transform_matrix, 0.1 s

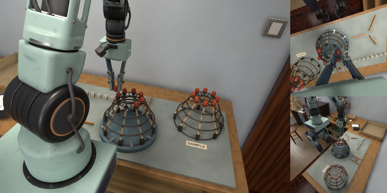R 416 15 259, 0 0 -100, 1 100 0, 18. Base. Camera -218 -219 686, 81 15 -57, 23 -97 8
matrix: -1.000 0.007 0.003 0.416 0.007 1.000 0.002 0.015 -0.003 0.002 -1.000 0.259; gripper: 0.018
base: 0.000 0.000 0.000

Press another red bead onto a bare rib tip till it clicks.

matrix: -1.000 0.006 -0.005 0.405 0.006 1.000 -0.002 -0.001 0.005 -0.002 -1.000 0.254; gripper: 0.000
